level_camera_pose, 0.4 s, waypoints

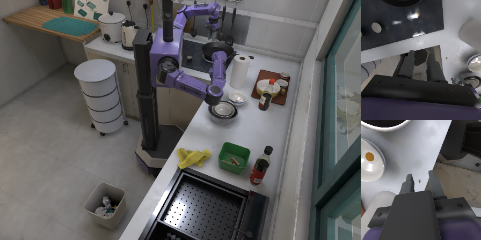R 256 995 1355, -1 100 -1, -100 -1 -1, 36. L 242 820 1686, 0 100 0, 65 0 -76, 30. Base. Camera 1899, 1 70 71, 100 -2 0
R564749589499600499400499499036 L561705672500600500565500424030 B500500500

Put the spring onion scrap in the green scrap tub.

R569764610500600500402500519036 L561705672500600500565499424030
